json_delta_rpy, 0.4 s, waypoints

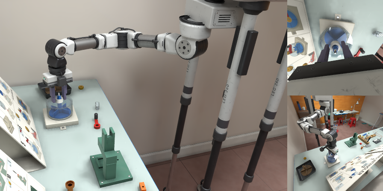R 766 -137 105, 1 -1 -100, -94 -35 -1, 39. Base. Camera 870 985 743, -36 -80 -48, -93 36 8

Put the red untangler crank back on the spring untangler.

{"arm": {"position": {"x": 0.0, "y": 0.0, "z": 9.0}, "grip": 0.42}, "base": {"forward": -0.1, "left": 0.1, "turn_left": 0.0}}
